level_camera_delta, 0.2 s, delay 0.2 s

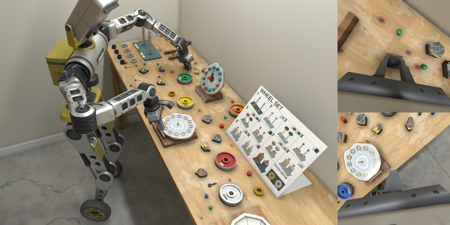R -12 916 930, 30 95 -2, -9 0 -100, 0. L 148 1065 1671, 28 92 27, 69 1 -72, 32. Base. Camera 1088, 1 66 75, 100 -2 0

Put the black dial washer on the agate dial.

R500500500500500500501 L495484493500501500497 B500500500
